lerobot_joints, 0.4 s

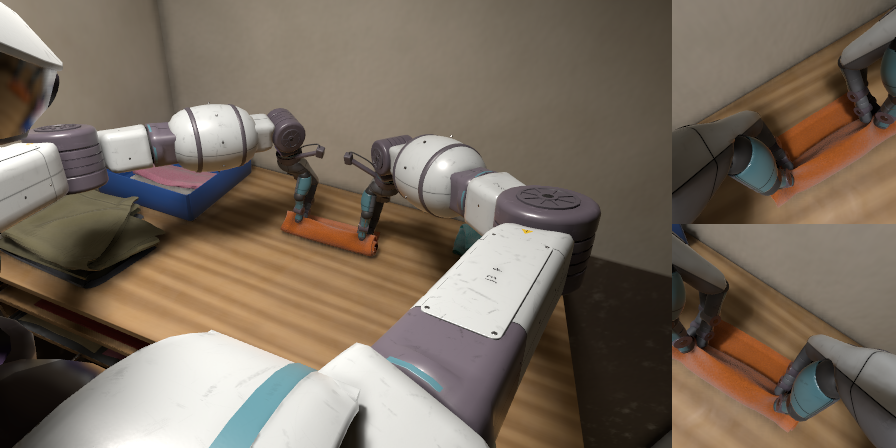R joints 105 24 -102 66 87 -62 41, 857 -64 52, -38 6 -92, 92 9 -38, 0, tips 22 43 155, 30 63 155, 6 64 154. L joints 92 29 -78 70 70 -75 42, 849 117 54, -38 -9 -92, -93 2 38, 0, tips 22 -45 155, 30 -65 155, 6 -64 154. Torso joints 517. Base. Camera 19 -249 683, 77 24 -58, 36 -93 9
{"right_j1.pos": 104.5, "right_j2.pos": 23.7, "right_j3.pos": -101.7, "right_j4.pos": 65.9, "right_j5.pos": 87.0, "right_j6.pos": -62.4, "right_j7.pos": 41.4, "right_grip.pos": 0, "right_thumb_x.pos": 21.5, "right_thumb_y.pos": 42.8, "right_thumb_z.pos": 154.6, "right_index_x.pos": 29.6, "right_index_y.pos": 63.3, "right_index_z.pos": 155.1, "right_middle_x.pos": 6.3, "right_middle_y.pos": 63.6, "right_middle_z.pos": 154.3, "left_j1.pos": 91.9, "left_j2.pos": 29.2, "left_j3.pos": -78.3, "left_j4.pos": 70.0, "left_j5.pos": 69.8, "left_j6.pos": -74.7, "left_j7.pos": 42.2, "left_grip.pos": 0, "left_thumb_x.pos": 22.0, "left_thumb_y.pos": -44.7, "left_thumb_z.pos": 154.6, "left_index_x.pos": 29.8, "left_index_y.pos": -64.8, "left_index_z.pos": 155.4, "left_middle_x.pos": 6.2, "left_middle_y.pos": -64.0, "left_middle_z.pos": 154.0, "t1.pos": 517.1, "forward.pos": 0.0, "left.pos": 0.0, "turn_left.pos": 0.0}

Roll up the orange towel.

{"right_j1.pos": 102.2, "right_j2.pos": 17.3, "right_j3.pos": -99.1, "right_j4.pos": 50.8, "right_j5.pos": 94.1, "right_j6.pos": -69.7, "right_j7.pos": 32.3, "right_grip.pos": 0, "right_thumb_x.pos": 22.9, "right_thumb_y.pos": 60.5, "right_thumb_z.pos": 149.4, "right_index_x.pos": 29.0, "right_index_y.pos": 53.5, "right_index_z.pos": 151.5, "right_middle_x.pos": 6.5, "right_middle_y.pos": 59.6, "right_middle_z.pos": 152.3, "left_j1.pos": 92.7, "left_j2.pos": 22.9, "left_j3.pos": -77.2, "left_j4.pos": 55.9, "left_j5.pos": 75.3, "left_j6.pos": -79.6, "left_j7.pos": 35.5, "left_grip.pos": 0, "left_thumb_x.pos": 22.6, "left_thumb_y.pos": -62.5, "left_thumb_z.pos": 148.5, "left_index_x.pos": 29.1, "left_index_y.pos": -52.7, "left_index_z.pos": 150.9, "left_middle_x.pos": 6.4, "left_middle_y.pos": -60.8, "left_middle_z.pos": 152.4, "t1.pos": 517.1, "forward.pos": 0.0, "left.pos": -0.2, "turn_left.pos": 0.0}
